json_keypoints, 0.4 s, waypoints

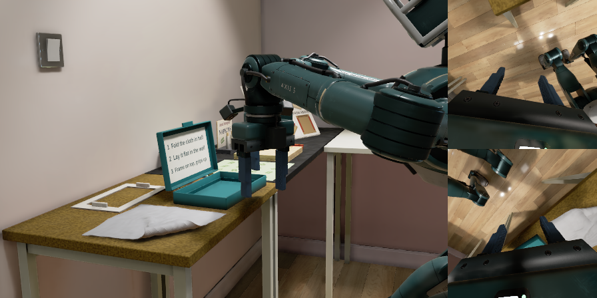R 419 74 139, 0 0 -100, 65 76 0, 70. L 390 309 142, 1 0 -100, -65 -76 0, 71. Base. Camera 241 1162 363, 25 -95 -17, -97 -25 -3
{"right": {"points": [418.7, 74.0, 258.7, 389.4, 39.7, 138.8, 447.7, 108.0, 138.6]}, "left": {"points": [389.5, 309.3, 261.9, 360.6, 274.7, 141.8, 419.8, 343.2, 141.9]}, "base": [0.0, 0.0, 0.000]}

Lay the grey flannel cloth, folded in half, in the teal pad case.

{"right": {"points": [419.7, 74.1, 258.1, 390.1, 39.7, 138.3, 448.5, 108.0, 138.0]}, "left": {"points": [390.4, 309.3, 261.3, 361.3, 274.7, 141.3, 420.6, 343.2, 141.3]}, "base": [107.2, 49.1, -0.123]}
